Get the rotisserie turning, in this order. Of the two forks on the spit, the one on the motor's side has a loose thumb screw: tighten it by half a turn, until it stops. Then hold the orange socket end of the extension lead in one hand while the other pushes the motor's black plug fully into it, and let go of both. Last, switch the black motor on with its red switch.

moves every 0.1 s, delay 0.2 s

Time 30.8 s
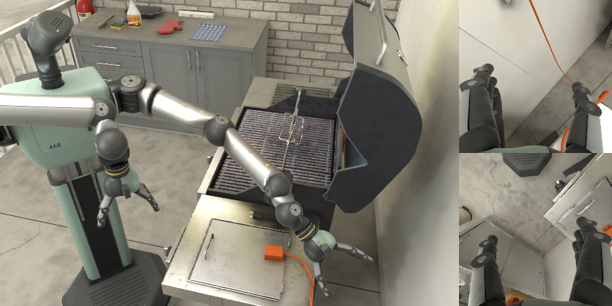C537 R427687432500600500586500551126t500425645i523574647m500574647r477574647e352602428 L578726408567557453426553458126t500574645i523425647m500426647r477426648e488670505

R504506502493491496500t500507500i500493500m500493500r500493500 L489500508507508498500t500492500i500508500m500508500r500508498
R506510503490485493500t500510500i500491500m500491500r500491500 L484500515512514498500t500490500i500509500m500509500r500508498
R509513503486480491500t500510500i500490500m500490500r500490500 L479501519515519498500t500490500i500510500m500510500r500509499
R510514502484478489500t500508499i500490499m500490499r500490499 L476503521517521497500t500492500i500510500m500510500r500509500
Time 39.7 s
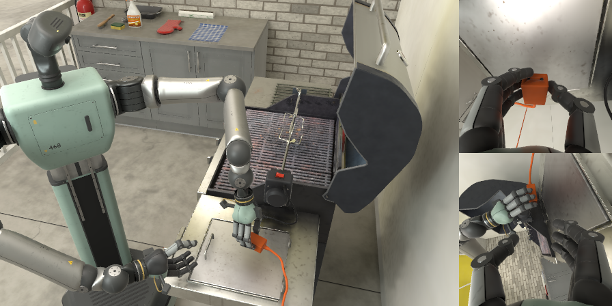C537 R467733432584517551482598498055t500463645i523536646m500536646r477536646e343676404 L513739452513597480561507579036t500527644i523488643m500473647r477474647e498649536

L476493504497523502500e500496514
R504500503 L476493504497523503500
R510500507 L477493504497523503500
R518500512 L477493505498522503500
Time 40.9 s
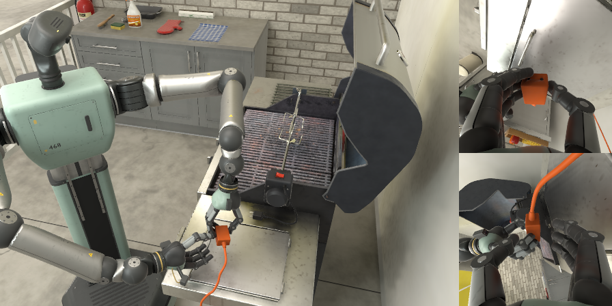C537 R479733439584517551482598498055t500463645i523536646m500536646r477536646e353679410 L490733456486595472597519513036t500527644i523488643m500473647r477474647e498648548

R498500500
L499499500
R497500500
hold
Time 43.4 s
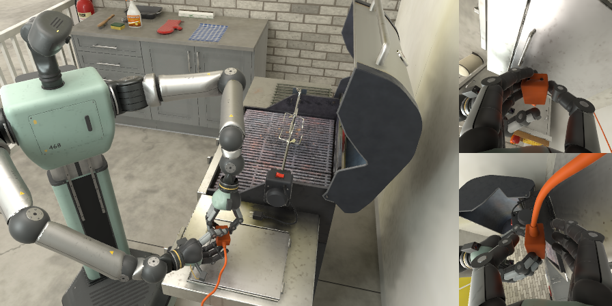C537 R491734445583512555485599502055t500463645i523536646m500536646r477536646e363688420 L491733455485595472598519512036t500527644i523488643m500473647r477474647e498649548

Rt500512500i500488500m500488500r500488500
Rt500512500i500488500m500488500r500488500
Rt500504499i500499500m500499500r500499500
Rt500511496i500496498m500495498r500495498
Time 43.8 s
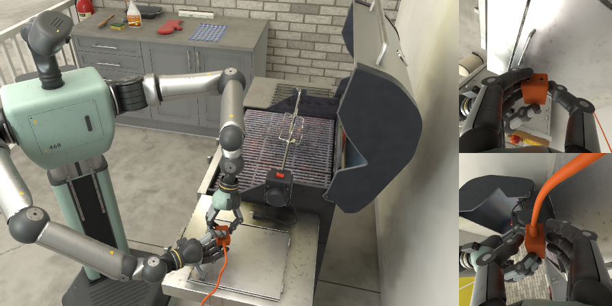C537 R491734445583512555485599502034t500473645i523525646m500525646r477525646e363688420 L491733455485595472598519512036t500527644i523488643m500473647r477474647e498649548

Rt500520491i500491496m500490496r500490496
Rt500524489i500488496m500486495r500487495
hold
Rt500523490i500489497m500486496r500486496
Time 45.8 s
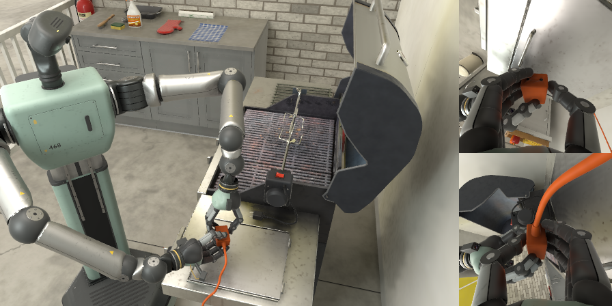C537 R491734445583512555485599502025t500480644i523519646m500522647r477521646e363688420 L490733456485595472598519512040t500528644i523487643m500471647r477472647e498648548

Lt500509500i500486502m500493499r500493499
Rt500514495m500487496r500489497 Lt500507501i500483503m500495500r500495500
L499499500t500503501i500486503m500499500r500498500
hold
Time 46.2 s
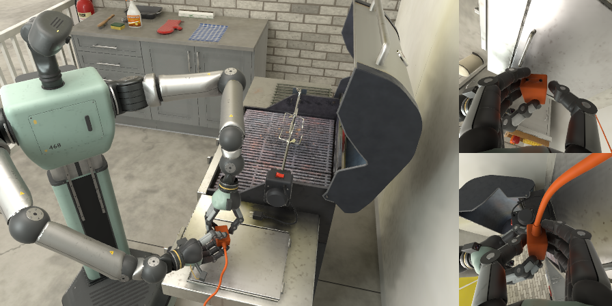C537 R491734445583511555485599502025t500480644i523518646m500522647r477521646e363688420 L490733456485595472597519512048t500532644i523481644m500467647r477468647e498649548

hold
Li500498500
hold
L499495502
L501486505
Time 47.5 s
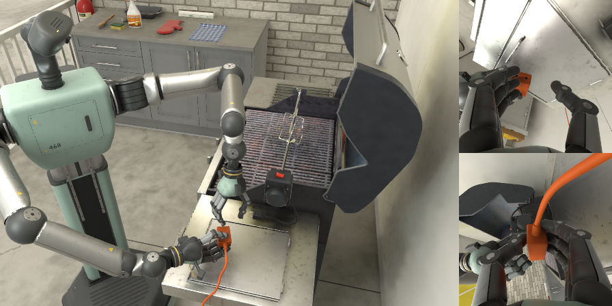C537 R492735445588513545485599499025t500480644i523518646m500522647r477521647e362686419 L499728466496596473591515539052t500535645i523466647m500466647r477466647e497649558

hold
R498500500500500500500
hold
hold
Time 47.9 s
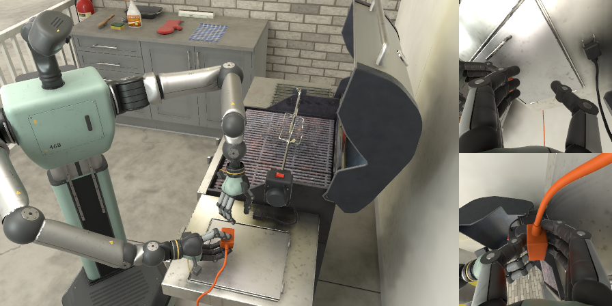C537 R494737446594515531485599496025t500480644i523518646m500522647r477521646e361686418 L503732472504597474582511556052t500535645i523466647m500466647r477466647e496650562

Lt500505501i500491502m500495501r500491501
Lt500518504i500476502m500483503r500473502
Lt500531502i500453495m500471502r500451494
Lt500534498i500445483m500469499r500443481
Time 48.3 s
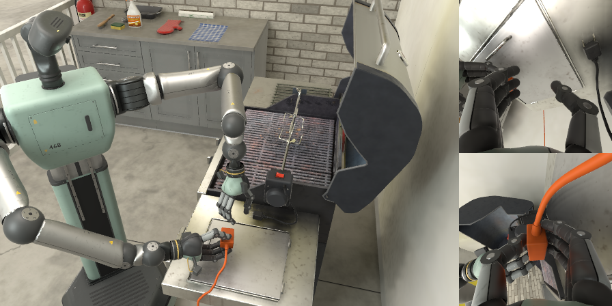C537 R494737446594515532485599496025t500480644i523518646m500522647r477521646e361686418 L503732472504597475582511556054t500536645i523464647m500465647r477464647e496650562

Lt500525497i500462485m500477497r500462483
Lt500513497i500479487
Lt500506498i500490492r500492494
hold
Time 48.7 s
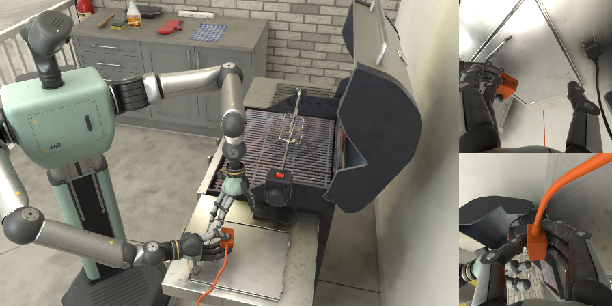C537 R494737446594515532485599496025t500480644i523518646m500522647r477521646e361685418 L503732471504597475582511556121t500570647i523408637m500431648r477405635e496650562

hold
R501501501498505500500 Lt500499499m500502499
R502502502496509500500 Lt500495500m500505500
R501502502t500516494i500493498m500485495r500488496 Lt500492500m500508500
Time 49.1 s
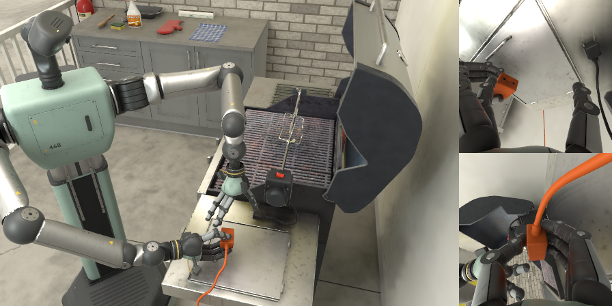C537 R494737446594515532485599496025t500480644i523518646m500522647r477521646e361685418 L503732471504597475582511556126t500575645i523398630m500427647r477399630e496650562

R499500501499502500500 Lt500490500m500509500
Lt500490499m500510499
Lt500492499m500510499
Lt500493500m500510500
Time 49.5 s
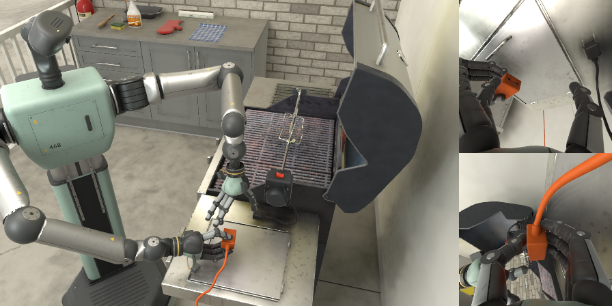C537 R495738446596516524485599494025t500480644i523518646m500522647r477521646e362686418 L503732472504597475582511556114t500567646i523398629m500436647r477399631e496650562

Lt500494500m500510500
Lt500493500m500511500
Lt500492500m500512500
Lt500492500m500512500
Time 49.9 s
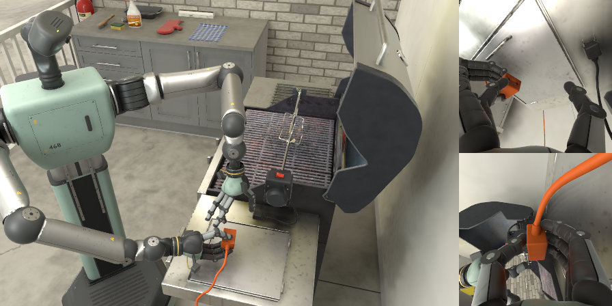C537 R495738446596516524485599494025t500480644i523518646m500522647r477521646e362686418 L503732471504597475582511556092t500558645i523398629m500448647r477399631e496650562

Lt500492500m500511500
Lt500492500m500505500
Lt500491499m500504500
Lt500491499m500502500
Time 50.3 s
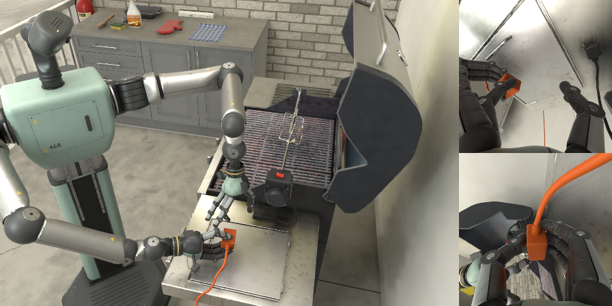C537 R495738446596516524485599494025t500480644i523518646m500522647r477521646e362686418 L503732471504597475582511556070t500550645i523398629m500462647r477399631e496650562

Lt500491500
Lt500498500m500506499
L500501502500498500500t500490499i500503503m500518496r500501501
L508507511501489499500t500498500i500499500m500499500r500498498
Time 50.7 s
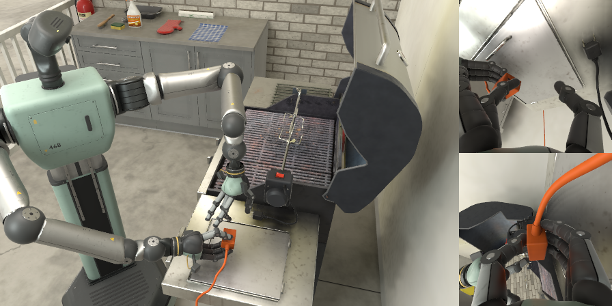C537 R495738446596516524485599494025t500480644i523518646m500522647r477521646e362686418 L503732471504597475582511556057t500540645i523398629m500466647r477399631e496650562

L516513520502479497500t500498500r500498498
L520516525503474496500
L520516525503473496500
L520516524503474496500
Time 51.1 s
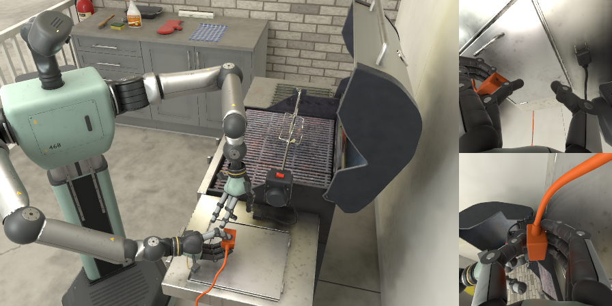C537 R495738446596516524485599494025t500480644i523518646m500522647r477521646e362686418 L507735476510597477572509569048t500536645i523398629m500470646r477399631e496651564

L519516523503475497500r500497497
L515512519502480497500
L510508513501486498500
Rm500485494 L504503507501493499500
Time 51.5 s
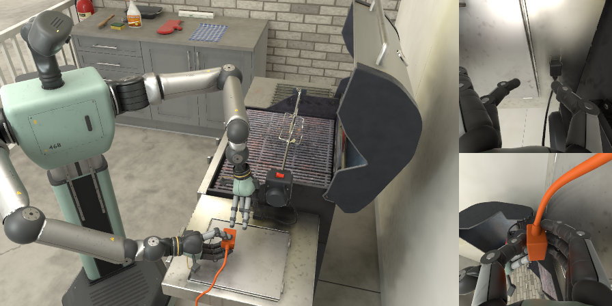C537 R495738446596516524485599494025t500480644i523518646m500522647r477521646e362686418 L517742487521597488540502592052t500536645i523397629m500466646r477399631e495653565

hold
L499499500
hold
hold
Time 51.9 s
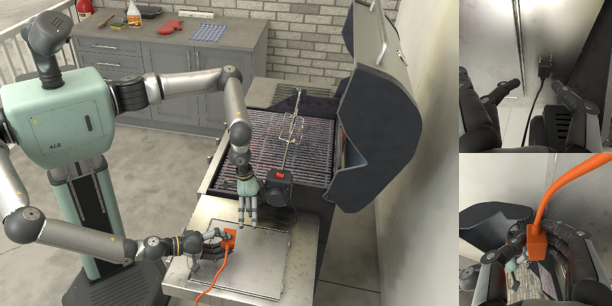C537 R495738446596516524485599494024t500480644i523518646m500522647r477521646e362686418 L520744490524597493528500596052t500536645i523397629m500466646r477399631e495654565

hold
R499499500
R500499501
R500499501
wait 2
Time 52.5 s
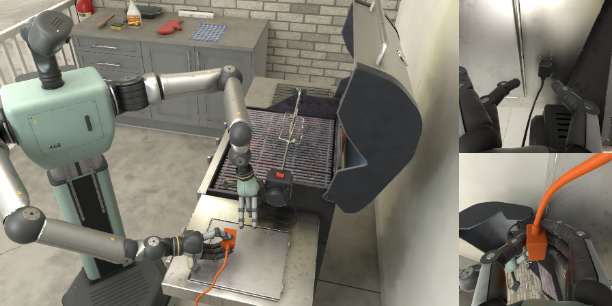C537 R495737446596516524485599494024t500480644i523518646m500522647r477521646e362686418 L520744490524597493528500596052t500536645i523397629m500466646r477399631e496654564

L501510503500499499500t500498500m500501500r500498498
L504519506500497499500t500495500m500505500
L505524508500497500500
L506524508500497500500t500495500m500505500
L505520506i500501501m500505499
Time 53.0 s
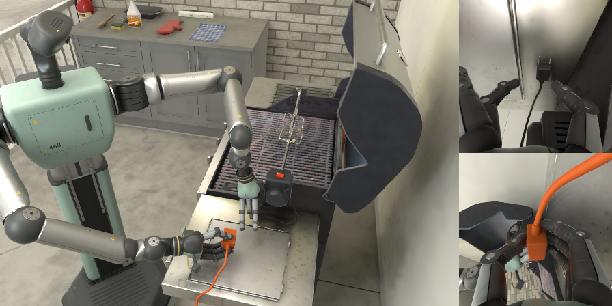C537 R495737446596516524485599494024t500480644i523518646m500522647r477521646e362686419 L521748491525597494526499597049t500534645i523397629m500468646r477400631e496655564

L503515503t500489498i500504503m500517496r500500499
L501508502t500499500i500501500m500501500r500497497
Li500499499m500496501r500497498e501498499
L499501500499500500500m500492502r500498498
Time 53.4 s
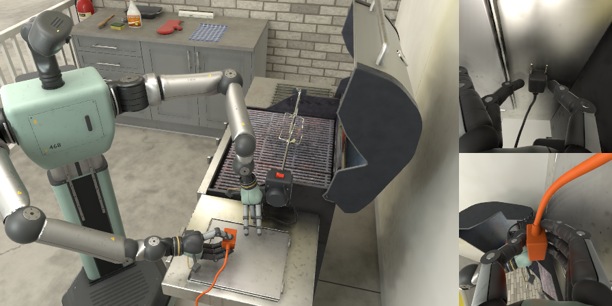C537 R495737446596516524485599494024t500480644i523518646m500522647r477521646e362686419 L523757494525597495524499597034t500528644i523399630m500477645r477401632e496657564

Lt500504501r500496497
Lt500501501m500500501
L499501501500501500500t500496501m500505501
Rt500515495m500484494 L499500501499502499500t500493501m500508501
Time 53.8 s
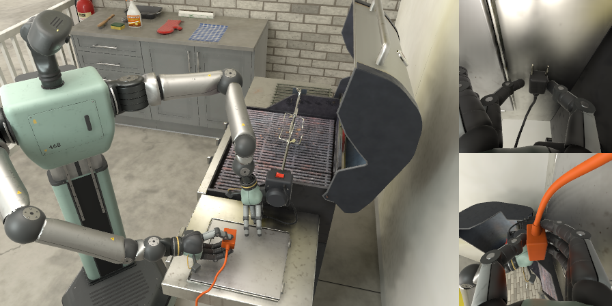C537 R495737446596516524485599494024t500480644i523518646m500522647r477521646e362686419 L524757494526597494524500597036t500527644i523397629m500474646r477398630e496656564

Lt500489500m500511500
Lt500490497i500502502m500514495r500500499
L499501500t500481493i500506505m500527487r500503502
Lt500474488i500506505m500537478r500505504
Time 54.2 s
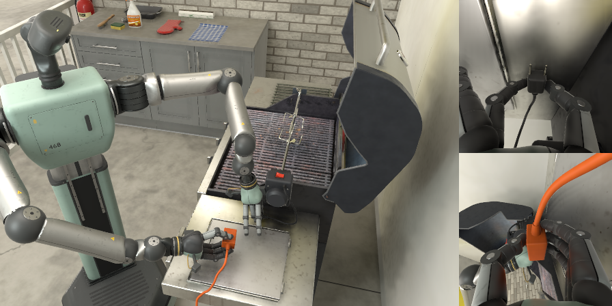C537 R495737446596516524485599494025t500479644i523518646m500521647r477520646e362686419 L524757494526596493525500597025t500523645i523397629m500480647r477399631e495657565

Li500506505m500536480r500506504
L498499500i500506505r500504503
L494494499i500507505r500502502
L489488498500498501500t500477490m500533483r500501500
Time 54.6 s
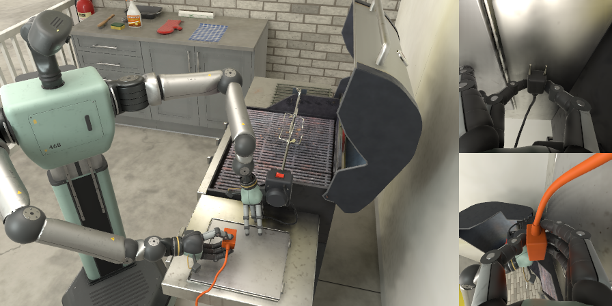C537 R495737446596516524485599494025t500479644i523518646m500521647r477520646e362686419 L524757494526596493525500597022t500521644i523404635m500482646r477409639e495657565

L488485496500495501500t500483494i500506504m500525489r500501501
L489486494500491501500t500489497i500507504m500517494r500503502
L491490493501487502500t500487496m500519493r500505503
L493493491501483502500t500484494m500523490r500502501
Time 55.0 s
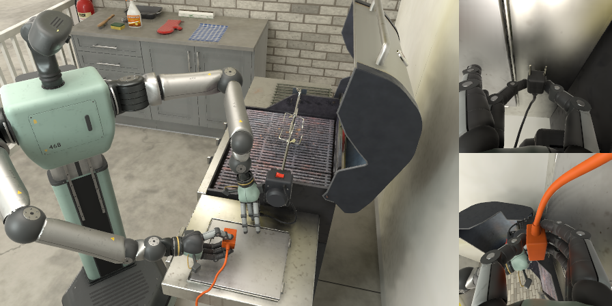C537 R495737446596516524485599494025t500479644i523518646m500521647r477520646e362686419 L520753493525597494520500598022t500521644i523411640m500482646r477411640e496656564

L494494491500482502500t500481493i500504502m500527488
L493495491500482503500t500479491m500530485r500501500e503494477
L494495492500482503500t500477490i500503501m500534482e502492478
Re502498500 L494494491501482502500t500475488i500503501m500537479r500503501e502495478
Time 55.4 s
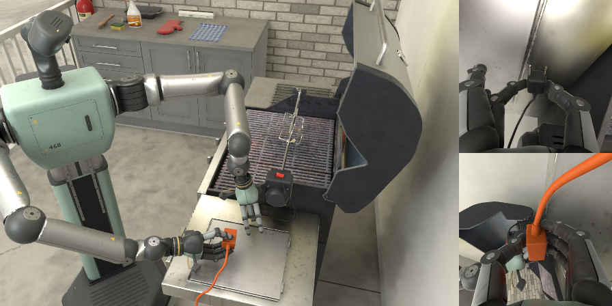C537 R495738446596516524485599494025t500479644i523518646m500521647r477520646e362686419 L518750489523597501495500600022t500521645i523417643m500482646r477414642e497654557

L494494491501482502500i500503501r500504502e501496479
R499498500500501500500 L493495491500482503500r500504502e500494479
R499500501498505500500 L494495492500482503500t500476489r500504502e500493482
R499499503496509501500 L494494492501482502500e500493482
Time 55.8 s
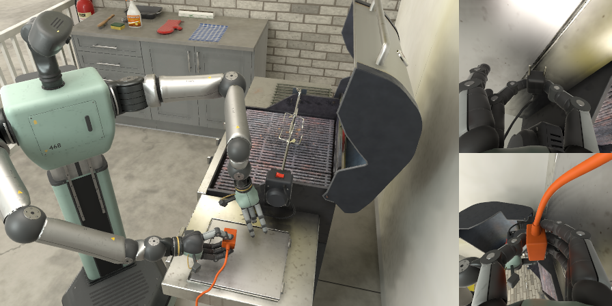C537 R495738446596516524485599494025t500479644i523518646m500521647r477520646e362685419 L515748485518598508468499595021t500520644i523421645m500481646r477419644e498652548

R500500505494513502500 L493495492501482502500e499491480
R500501504493516502500 L494496492500482502500e498489482
R501500504492517502500t500517494m500483493r500488496 L495495491500482502500e498490484
R501501505492517502500t500518493i500493497r500487495 L494495492500482503500e497490483
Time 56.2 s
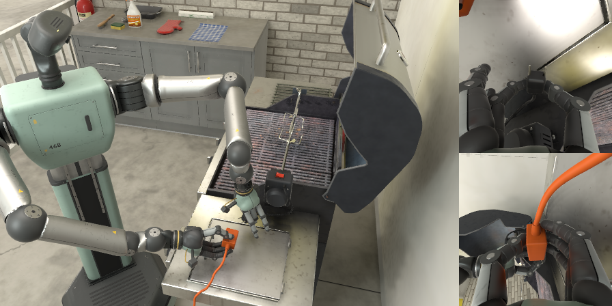C537 R495738447598519508482598490025t500479644i523518646m500521647r477520646e363685419 L513746481511599512444496583021t500520644i523422645m500481646r477421645e498648540

R503501508493515502500t500520492i500491497m500481492r500486495 L494495492500482503500
R505502510494512502500 L494494492500482502500
R507502513497507501500m500482492 L494495494500484502500
R507503515499503500500 L495497495500488502500
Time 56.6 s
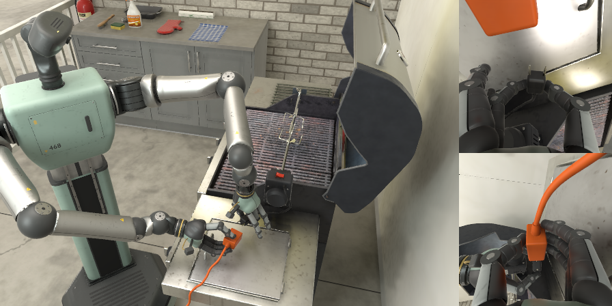C537 R497738448596521483477596485024t500479644i523518646m500521646r477520646e368687424 L511744477504599514423494564021t500520644i523422645m500481646r477422645e497645533

R504502510 L497498497500494501500
hold
R498499500
hold
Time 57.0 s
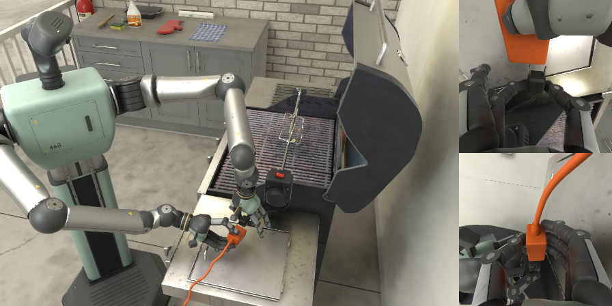C537 R500740453595521479476596484024t500479644i523518646m500521646r477520646e372689430 L510743475500599515415492552021t500520644i523422645m500481646r477422645e497645531

hold
L499499501500499500500
hold
hold
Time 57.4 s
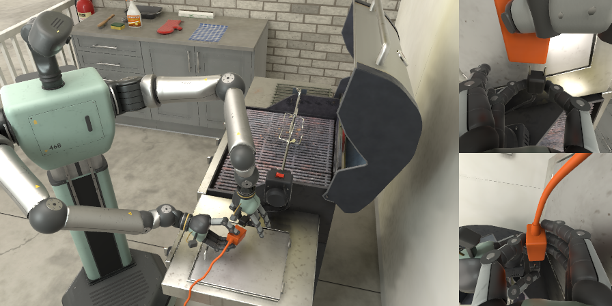C537 R500740453596521479476596484024t500479644i523518646m500521646r477520646e372689430 L510743476500599515415492553021t500520644i523422645m500481646r477422645e497645531

hold
hold
L501501497
L503502494
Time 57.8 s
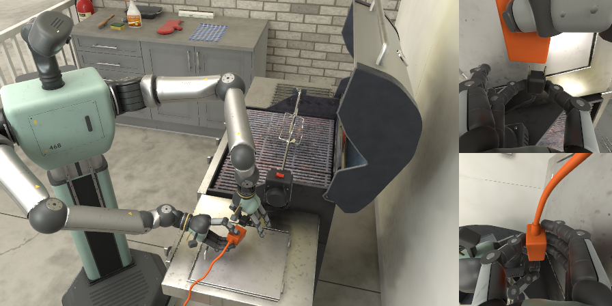C537 R500740453596521479476596484024t500479644i523518646m500521646r477520646e372689430 L510743476499599515415492552021t500520644i523422645m500481646r477422645e497645531

R498500501500501499500 L502502492
L500501492499500501500
hold
hold
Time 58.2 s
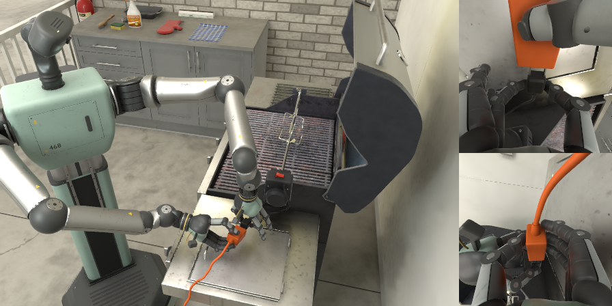C537 R499740453596520478476596484024t500479644i523518646m500521646r477520646e372689430 L511744473499599515415491552021t500520644i523422645m500481646r477422645e496645528

hold
R499499500501500500500 L498499500500500499500
R499499500501500501500 L498499500499500499500
L497498499
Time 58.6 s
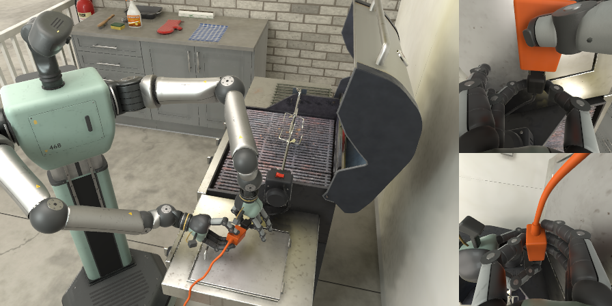C537 R499740453596520478477596484024t500479644i523518646m500521646r477520646e372690430 L512744472498599514415491552021t500520644i523422645m500481646r477422645e496646528

L497498498
L496498496
L496498496
L496498496
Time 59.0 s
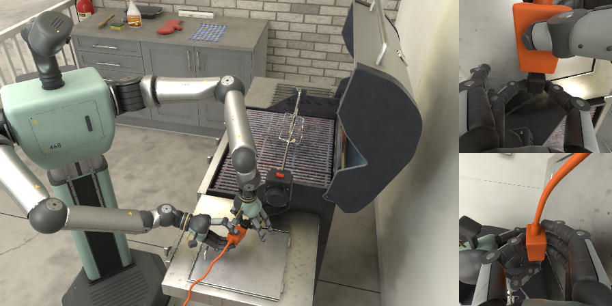C537 R499740453595521479476596485024t500479644i523518646m500521646r477520646e372689430 L511743471499599513415492552021t500520644i523422645m500481646r477422645e496645528

L496498496
L496498495
R500500504 L495498495
L495498494
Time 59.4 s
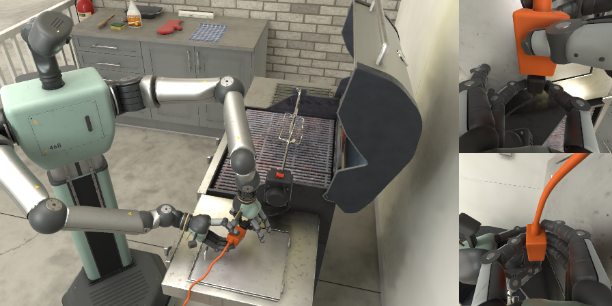C537 R499740452595521478476596485024t500479644i523518646m500521646r477520646e372689430 L510743470499599514415492552021t500520644i523422645m500481646r477422645e496645526

R500500506 L495497494
R500500506 L495497494
L494497493
R501500507
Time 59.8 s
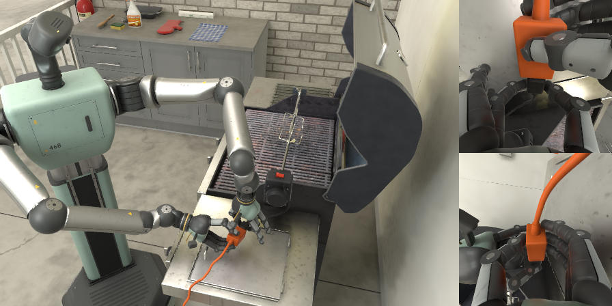C537 R499740452595521478476596485024t500479644i523518646m500521646r477520646e372689430 L509743469499599514415492552021t500520644i523422645m500481646r477422645e496645525

R501500508
hold
hold
R501500509 L495497494
R502501510
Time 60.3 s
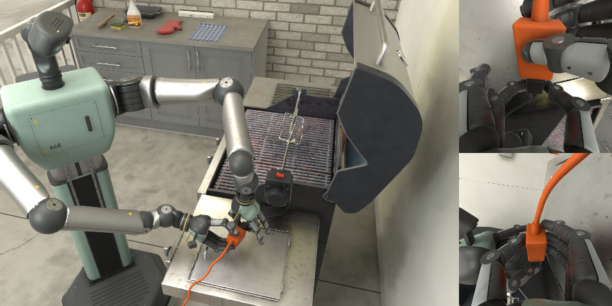C537 R499740452595521477476596485024t500479644i523518646m500521646r477520645e372689430 L509743468499599514415492552021t500520644i523422645m500481646r477422645e496645524

R502501511 L494497493
R502501512 L494496492
R502500512i500491496r500488496
R503500513t500523489i500490496m500487496r500488497 L493496491
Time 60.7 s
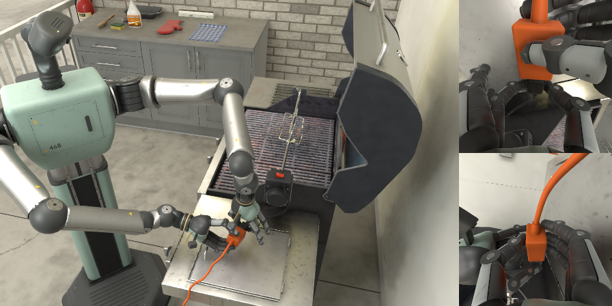C537 R500740452595521477476596485024t500479644i523518646m500521646r477520645e372690430 L509743468499599515415492551021t500520644i523422645m500481646r477422645e496645524

R503501514e501509508 L493496491
R503501515e500510508 L493495490
Re502508508
hold
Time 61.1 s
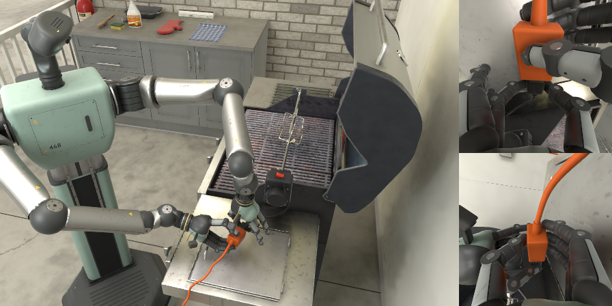C537 R500740452595521477475596485024t500481643i523519646m500522646r477521646e372691431 L509743468499599515415492551021t500520644i523422645m500481646r477422645e495645523

hold
L493496491
R503501514
L493495490
R503500515
R503500515
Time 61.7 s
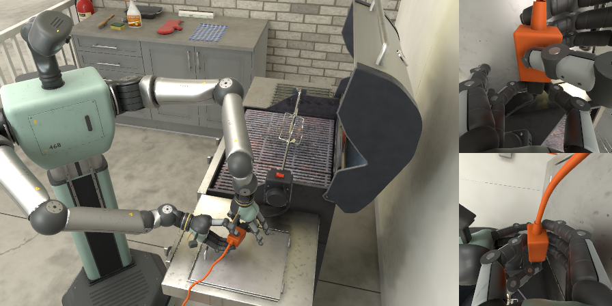C537 R500740452595521477475596485024t500481643i523519646m500523647r477521646e371692431 L509743468500599515414492551021t500520644i523422645m500481646r477422645e495645523

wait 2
R504503511502500501500 L498500497501501502500
R504506507504501502500 L504505502503501503500
R506508507504502503500 L506507504504501503500e495499483
R507508507504502503500 L505507504505502503500
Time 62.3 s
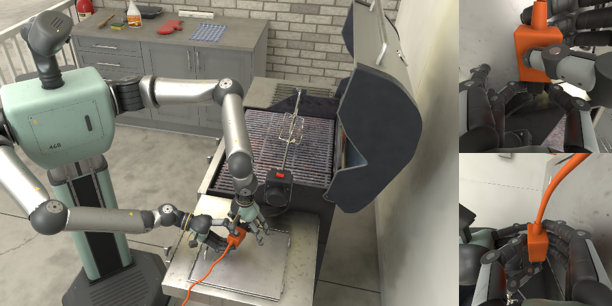C537 R500741453595522476474596486024t500481643i523519646m500523647r477521646e371692432 L509743468499599516414491551021t500520644i523422645m500481646r477422645e495646522

R506507506504501503500 L504506503505502503500
R504507506504501503500 L503505503504501503500e495501485
L501503502502501502500e496499489
R501501503
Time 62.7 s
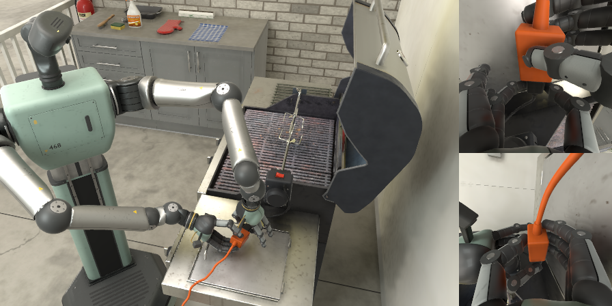C537 R503744454593528476469595492024t500481643i523519646m500523647r477521646e373695435 L512747470495597523416484552021t500520644i523422645m500481646r477422645e493646516

hold
hold
hold
Rt500512496i500494498m500491498r500492498
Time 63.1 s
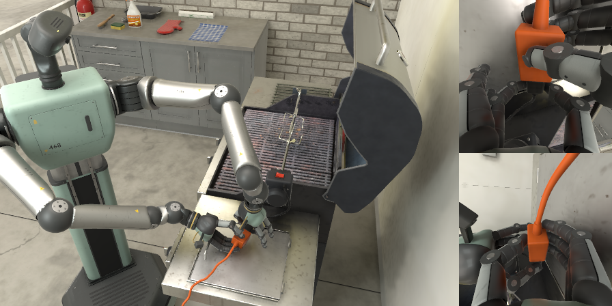C537 R504745455592530476468594494024t500481643i523519646m500523647r477521646e373696436 L513748470494597524417481552021t500520644i523422645m500481646r477422645e493646514

Rt500501500i500499500m500499500r500499500
Rt500499500i500501500m500501500r500501500
hold
Rt500499500i500501500
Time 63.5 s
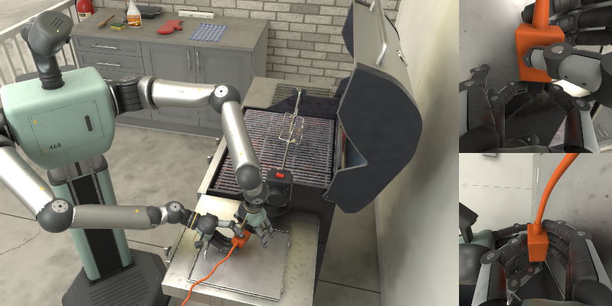C537 R504746455592530476468594494026t500480643i523519646m500523647r477522646e373696436 L513748470494597524417481552021t500520644i523422645m500481646r477422645e493646514

Ri500501500m500500499r500501500
Rt500496500i500505500m500504500r500504500
Rt500490501i500512500m500508500r500509500
Rt500487501i500516499m500512499r500511500
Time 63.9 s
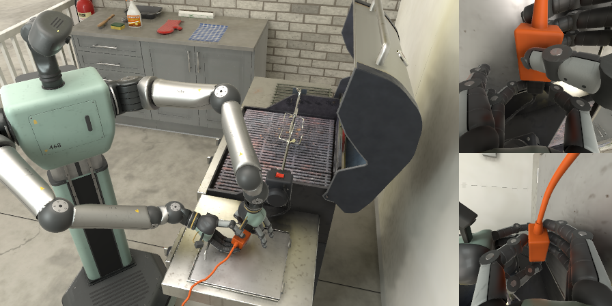C537 R504746455592530476468594494029t500479644i523521647m500526647r477524647e373696436 L513748470493597524416481552021t500520644i523422645m500481646r477422645e493646514

Rt500488501i500516499m500511499r500508500
Ri500512499m500506499r500504500
R498500500i500501500m500499500
Ri500496501r500502500
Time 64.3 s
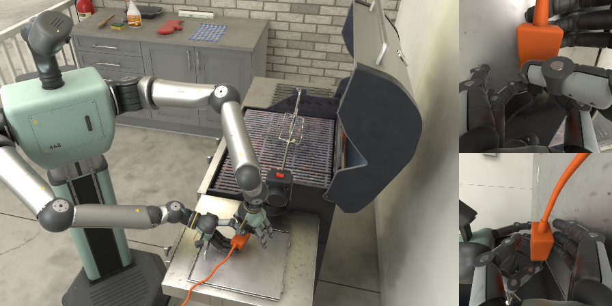C537 R504745455592530476468595494053t500467645i523538646m500538646r477533647e373696437 L513748470493597524417481552021t500520644i523422645m500481646r477422645e493646513

Ri500495501m500497501
hold
Rt500499500m500499500r500503500
R494498501
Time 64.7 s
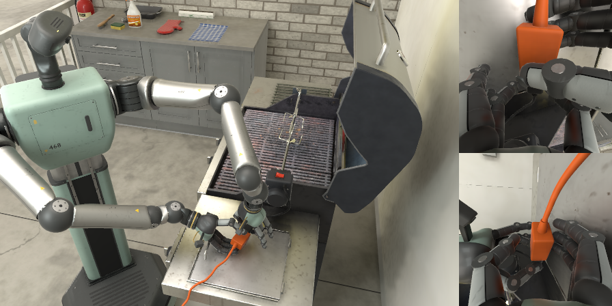C537 R504745455592530476468595494054t500464645i523536647m500536647r477533646e373696436 L513748470493597525417481552021t500520644i523422645m500481646r477422645e493646513

R485495504
R476491506r500503500
R470488506r500501500
R462486505500500500500
